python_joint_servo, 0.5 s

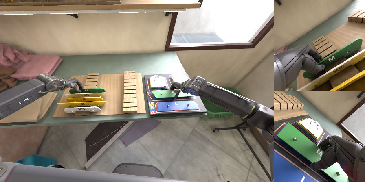R joints 57 51 -75 100 44 -51 49, 565 -195 43, 0 8 -100, 99 17 1, 52, tips 13 6 105, 18 71 105, 3 70 106, -11 70 103, -23 66 92. L joints 39 73 -55 96 -116 39 -142, 533 395 58, 3 -21 -98, -99 -13 0, 6, tips 13 -29 104, 20 -48 106, 5 -48 105, -8 -33 56, -18 -33 50. Torso joints 717. Base. Head 4 51. Camera 130 7 582, 63 5 -78, 8 -100 0
right.servo_j([0.998, 0.890, -1.311, 1.737, 0.766, -0.896, 0.854])
right.gripper.move(0.052)
right.move_thumb(0.013, 0.006, 0.105)
right.move_index(0.018, 0.071, 0.105)
right.move_middle(0.003, 0.070, 0.106)
right.move_ring(-0.011, 0.070, 0.103)
right.move_little(-0.023, 0.066, 0.092)
left.servo_j([0.687, 1.282, -0.964, 1.667, -2.026, 0.688, -2.485])
left.gripper.move(0.006)
left.move_thumb(0.013, -0.029, 0.104)
left.move_index(0.020, -0.048, 0.106)
left.move_middle(0.005, -0.048, 0.105)
left.move_ring(-0.008, -0.033, 0.056)
left.move_little(-0.018, -0.033, 0.050)
torso.move(0.717)
base.move(0.000, 0.000, 0.000)
head.move(0.076, 0.890)

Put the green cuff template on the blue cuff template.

right.servo_j([0.988, 0.886, -1.313, 1.727, 0.755, -0.885, 0.856])
right.gripper.move(0.060)
right.move_thumb(0.013, 0.001, 0.105)
right.move_index(0.018, 0.077, 0.105)
right.move_middle(0.003, 0.077, 0.106)
right.move_ring(-0.011, 0.076, 0.103)
right.move_little(-0.023, 0.072, 0.092)
left.servo_j([0.682, 1.276, -0.966, 1.662, -2.034, 0.682, -2.481])
left.gripper.move(0.000)
left.move_thumb(0.014, -0.040, 0.101)
left.move_index(0.019, -0.040, 0.104)
left.move_middle(0.005, -0.042, 0.103)
left.move_ring(-0.008, -0.033, 0.054)
left.move_little(-0.018, -0.033, 0.049)
head.move(0.078, 0.890)
